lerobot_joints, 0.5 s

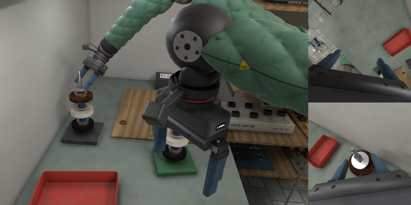R joints 124 27 121 88 -81 -67 57, 653 -916 263, 71 5 -71, 8 -100 0, 68. L joints 106 12 -89 78 104 -97 67, 826 -125 474, 0 0 -100, 0 -100 0, 110. Torso joints 718. Base. Camera 1090 112 777, -56 -68 -48, -79 61 6
{"right_j1.pos": 123.8, "right_j2.pos": 26.9, "right_j3.pos": 120.9, "right_j4.pos": 87.9, "right_j5.pos": -81.0, "right_j6.pos": -67.0, "right_j7.pos": 57.2, "right_grip.pos": 61, "left_j1.pos": 106.1, "left_j2.pos": 12.4, "left_j3.pos": -88.8, "left_j4.pos": 78.3, "left_j5.pos": 104.1, "left_j6.pos": -97.4, "left_j7.pos": 67.1, "left_grip.pos": 100, "t1.pos": 718.0, "forward.pos": 0.0, "left.pos": 0.0, "turn_left.pos": 0.0}

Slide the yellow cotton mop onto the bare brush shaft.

{"right_j1.pos": 129.7, "right_j2.pos": 25.8, "right_j3.pos": 114.9, "right_j4.pos": 97.5, "right_j5.pos": -83.2, "right_j6.pos": -71.1, "right_j7.pos": 51.0, "right_grip.pos": 98, "left_j1.pos": 106.0, "left_j2.pos": 12.3, "left_j3.pos": -88.8, "left_j4.pos": 78.3, "left_j5.pos": 104.1, "left_j6.pos": -97.3, "left_j7.pos": 67.1, "left_grip.pos": 100, "t1.pos": 718.7, "forward.pos": 0.0, "left.pos": 0.0, "turn_left.pos": 0.0}
